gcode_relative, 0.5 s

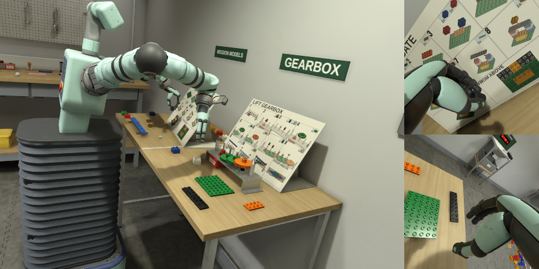R 367 -489 161, 0 0 -100, -57 -82 0, 46, tips 13 10 104, 20 69 105, 5 68 105. L 448 -20 153, 0 0 -100, -100 0 0, 9, tips 13 -27 105, 19 -48 105, 5 -48 106. Base. Camera -101 -1294 466, 48 82 -30, 88 -46 13

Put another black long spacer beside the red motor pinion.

T1 G91 G1 X0.1 Y-1.6 Z-0.8 A0.0 B0.0 C0.0 S45.9
T2 G91 G1 X0.1 Y-1.6 Z-0.1 A0.2 B0.0 C0.0 S0.0
T2 M100 (thumb) -1.2 0.6 0.2
T2 M100 (index) 1.0 -1.2 0.9
M100 (base) -12.6 -150.7 0.1
